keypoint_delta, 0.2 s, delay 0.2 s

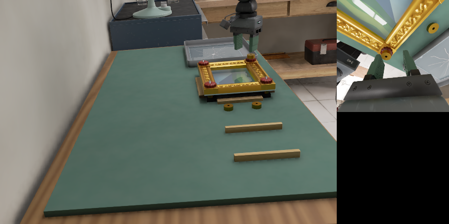R 242 337 1223, 0 100 0, -74 0 67, 48. Base. Camera 448, -3 42 91, 100 8 0

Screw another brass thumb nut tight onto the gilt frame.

R478501513517499550482499448
